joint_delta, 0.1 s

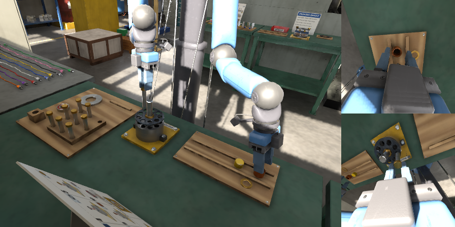R joints -44 20 99 0 -114 59, 426 114 185, 7 7 -100, -26 -96 -8, 21. L joints 43 12 85 -8 -85 33, 412 564 50, 6 25 -97, 97 -25 0, 44. Torso joints 807. Base. Camera 956 550 516, -71 -43 -55, -55 83 5

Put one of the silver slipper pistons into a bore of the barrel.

R469509491498499550479 L499500501499499501501
